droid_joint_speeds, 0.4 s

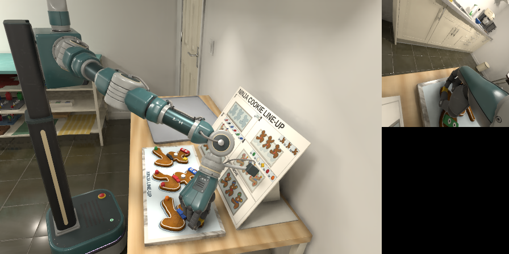R joints 64 78 -89 27 74 -85 109, 220 -813 19, -1 1 -100, -91 -41 0, 3, tips 18 33 107, 19 57 108, 7 44 64, -10 42 58, -22 41 52. Torso joints 686. Base. Camera -67 -1187 554, 48 74 -46, 85 -52 5

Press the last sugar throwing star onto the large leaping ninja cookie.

[0.13, 0.25, 0.03, 0.47, -0.14, -0.14, 0.14, 0.90, 0.000, -0.014, 0.000, -0.002, 0.017, 0.000, 0.000, -0.001, 0.003, 0.000, 0.000, 0.000, 0.000, 0.000, 0.000, 0.000, 0.000, 0.000, 0.000]
